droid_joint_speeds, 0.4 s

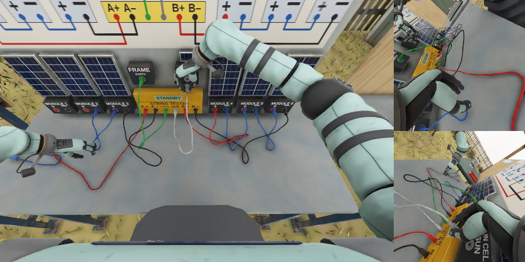R joints 74 26 -54 74 109 -79 -14, 522 38 252, 13 -1 -99, 4 100 0, 8, tips 12 27 105, 19 47 106, 4 49 105. L joints -2 83 -23 103 124 -48 -60, 348 412 88, 13 6 -99, -42 91 0, 26, tips 13 -20 104, 18 -59 105, 4 -59 105. Torso joints 390. Base. Head 0 54. Camera 73 2 632, 57 0 -82, 0 -100 0

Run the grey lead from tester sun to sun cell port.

[0.04, -0.07, 0.04, -0.20, 0.09, -0.06, -0.19, 1.00, 0.002, -0.010, 0.006, 0.000, 0.005, 0.002, 0.000, 0.002, 0.003, 0.00, 0.00, 0.00, 0.00, 0.00, 0.00, 0.00, 0.67, 0.000, 0.000, 0.000, 0.000, 0.000, 0.000, 0.000, 0.000, 0.000, 0.000, 0.000, 0.000, 0.000, 0.00, 0.00]
